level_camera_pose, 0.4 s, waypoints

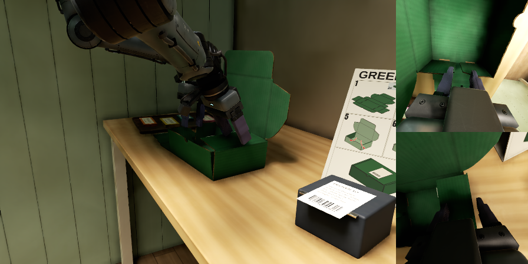R 94 216 739, 41 88 24, 50 0 -87, 68. L -20 236 933, -9 100 -4, -88 -10 -46, 41. Base. Camera 322, 0 28 96, 100 0 0
R524554435541588524550500413068 L495559483491600496412490454041 B500500500

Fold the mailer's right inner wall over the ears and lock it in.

R523556435541588524550500413068 L495561483491599496412490454042
